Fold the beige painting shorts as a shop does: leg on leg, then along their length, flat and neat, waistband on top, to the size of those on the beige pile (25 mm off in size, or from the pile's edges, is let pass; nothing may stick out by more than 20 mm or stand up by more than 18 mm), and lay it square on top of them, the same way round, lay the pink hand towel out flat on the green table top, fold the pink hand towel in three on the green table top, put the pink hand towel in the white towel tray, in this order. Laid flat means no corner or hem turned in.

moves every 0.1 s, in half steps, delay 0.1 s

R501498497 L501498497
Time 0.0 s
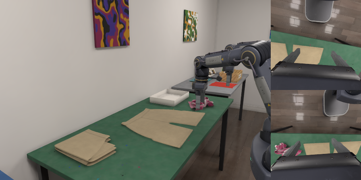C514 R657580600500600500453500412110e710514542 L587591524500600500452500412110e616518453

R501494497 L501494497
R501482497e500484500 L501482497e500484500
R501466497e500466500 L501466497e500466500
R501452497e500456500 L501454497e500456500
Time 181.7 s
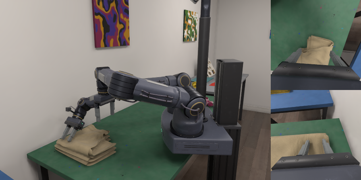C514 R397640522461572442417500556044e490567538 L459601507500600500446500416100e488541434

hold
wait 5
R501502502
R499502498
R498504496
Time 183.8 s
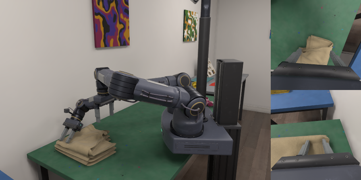C514 R395641520461571442417500556044e490570540 L458602506500600500452500412100e488541434

R502490499499498503500 L486514487500466500486
R503490501 L486514487498466501500
R504490500 L486516487498466501495
R503488501 L484516487501466502500
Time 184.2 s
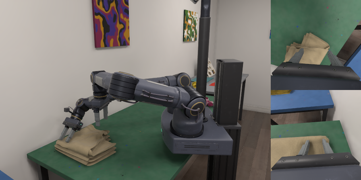C514 R395639520461571441416500555044e490569539 L454605503500600500476500403080e488541433

R502488499 L483516486501466502494
R502490499 L483518486500466500500
R501492497 L481520486500466500494
R498492496 L479520487500466500500
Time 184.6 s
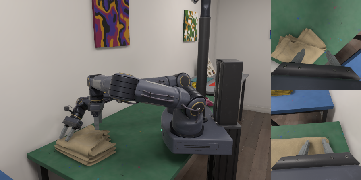C514 R395637519461571441416500555044e490568539 L450610499500600500501500400069e489542432

R498492496 L479520487500466500494e494518501
R498492496 L479522487500466500500
R500490496 L477522488501466502494
R500490496 L477520488499468503500
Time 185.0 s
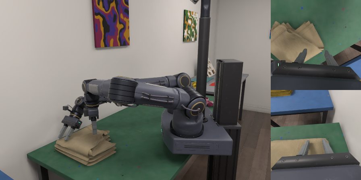C514 R394636518461571441416500555044e490568539 L445614497501600500524500403062e488545432

R500492496 L479520487498468501494
R499492498 L479520487500466500500
R499494498 L479522487500466500497
R498496494 L482524488500464500500
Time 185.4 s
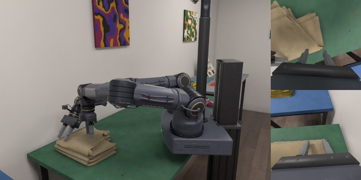C514 R394634517461571441416500555044e490567539 L439620493500600500551500414047e487546432

R497500493 L483526492500464500496
R497502493 L484526494501464502500
R497504493 L484528494501464502497
R497502493 L484528494500464500500
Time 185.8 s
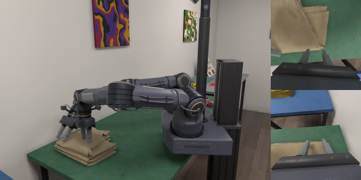C514 R392635515461571441416500555044e490568540 L435626491500600500572500431040e486549433

R497502493 L484526494500466500500
R498506496 L492526497498480501500
R502510499 L498524501
R503510501 L501524502
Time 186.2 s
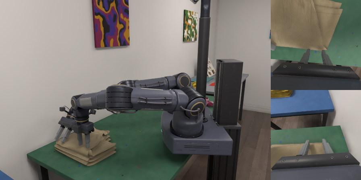C514 R391636514461571441416500555044e489571541 L432632490500600500584500446040e484552434

R503508501 L503524501500500500500
R503510503 L504524500e496524500
R503510503 L503522501
R504510500 L503524501
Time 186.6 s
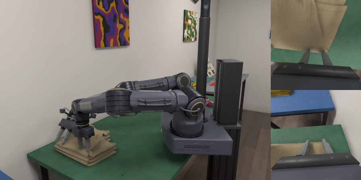C514 R391639514461571441416500555044e489573542 L432637490500600500584499446040e483556434

R504508500 L501522502
L501512502
R503502501 L503504501
hold
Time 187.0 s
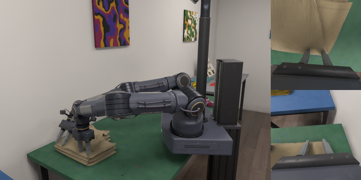C514 R391641514461571441416500555044e489574543 L432641490500600500584500446040e483559435

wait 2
R505502502 L503502501
R505506502 L503506501
R503508501 L503508501
R503506501 L501508502
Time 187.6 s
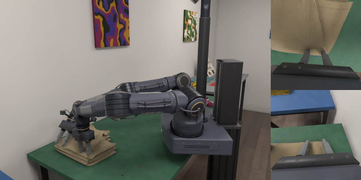C514 R391641514461571441416500555044e489574543 L432642490500600500584500446040e483559435

R503504503 L503508501
R503506503 L503508501
R503508503
L503508501
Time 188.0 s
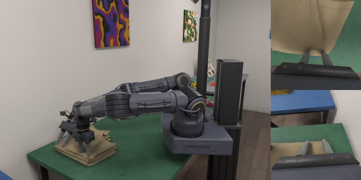C514 R391642514461571441416500555044e489575544 L432643490500600500584500446040e483560435

R503510503 L502510499
hold
R505510502 L503510501
hold
R503512503
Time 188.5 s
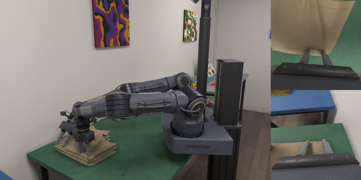C514 R391642514461570441416500555044e488576544 L432643490500600500584500446040e483560435

hold
hold
hold
R508492509502500499497 L503494501
R513474514503500497504 L501478502
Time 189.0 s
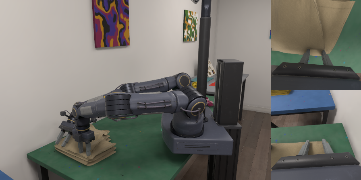C514 R391642513461570440416500555044e488576545 L432643490500600500584500446040e483560435

R513460514 L499466503
R517454519502500499490 L498460505
R529460546504500498490 L489468509
R540472572507500495494 L480482515500498500500
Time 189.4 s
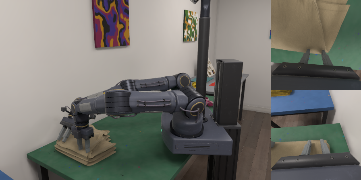C514 R393636517462571442417500555029e490568540 L432637490500600500584500446040e483556435

R543480586508500494500 L475490517
R544480588510500493492 L473490518
R547480589510500493500 L475490517
R546482587508500494495 L475492517
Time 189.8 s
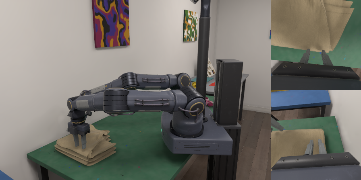C514 R402631534464576446417500555015e491558538 L426634493501600500585499447040e481557440

R543494580505498496500e497488514 L473496518
R540508572 L471500519
R539516570 L472502521
R538514569500500500490 L472502521
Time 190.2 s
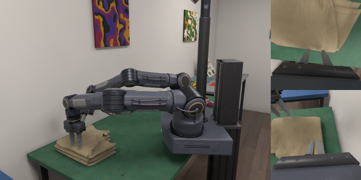C514 R410629549466579449416500555010e491554540 L420633497501600500585499447040e478559447

R541514570 L470502522
R537514565 L473502518
R522516541 L485508511
R510520513 L495516504
